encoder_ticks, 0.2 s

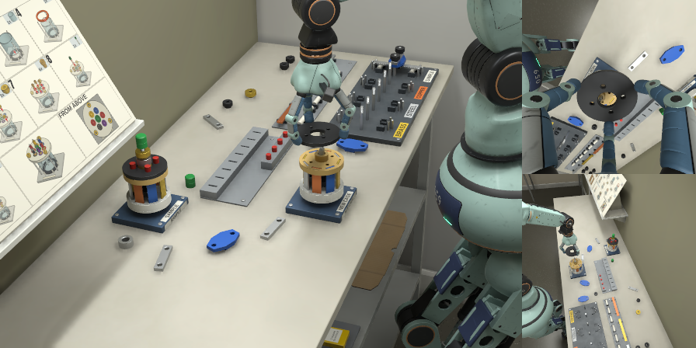R joints -6 0 121 0 51 32, 356 37 205, 1 1 -100, 90 -44 0, 87, tips 0 -54 147, 43 25 147, -44 25 147. Torso joints 279. Base. Camera 636 1422 977, -10 -84 -52, -99 14 -4
1985,2047,3425,2045,2630,2411,87,0,-54,147,43,25,147,-44,25,147,279,0,0,2048

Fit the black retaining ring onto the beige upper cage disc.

2047,2022,3459,2050,2624,2350,72,0,-48,146,35,20,146,-35,20,146,279,0,0,2048
